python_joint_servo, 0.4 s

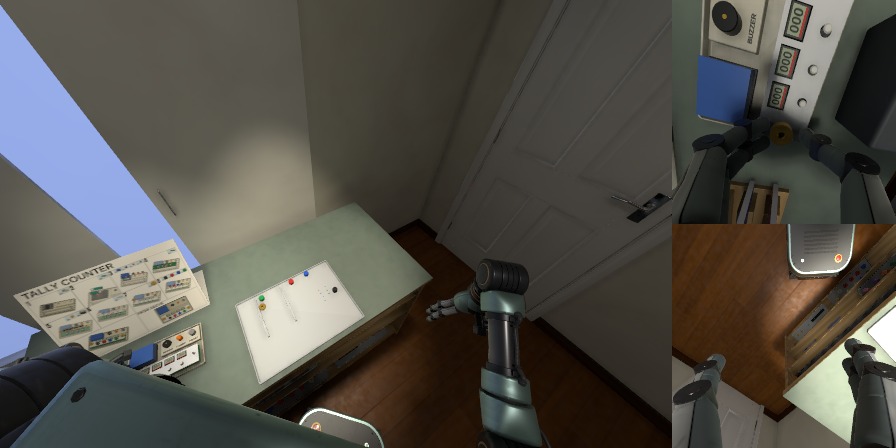R joints 10 5 106 5 -115 -89, 452 -258 1014, 0 0 -100, 0 100 0, 126, tips 0 -75 146, 12 74 147, -12 74 147. L joints -46 61 62 94 -38 11, 101 672 837, 0 0 -100, -59 -80 1, 31, tips 0 25 145, 12 -23 147, -12 -23 146. Torso joints 902. Base. Head 14 46. Camera 130 21 1664, 68 16 -72, 23 -97 0
right.servo_j([0.167, 0.084, 1.846, 0.093, -2.011, -1.545])
right.gripper.move(0.126)
right.move_thumb(0.000, -0.075, 0.146)
right.move_index(0.012, 0.074, 0.147)
right.move_middle(-0.012, 0.074, 0.147)
left.servo_j([-0.800, 1.062, 1.077, 1.638, -0.660, 0.190])
left.gripper.move(0.031)
left.move_thumb(0.000, 0.025, 0.145)
left.move_index(0.012, -0.023, 0.147)
left.move_middle(-0.012, -0.023, 0.146)
torso.move(0.902)
base.move(0.000, 0.000, 0.000)
head.move(0.237, 0.801)

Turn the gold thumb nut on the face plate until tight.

left.servo_j([-0.798, 1.064, 1.083, 1.625, -0.660, 1.163])
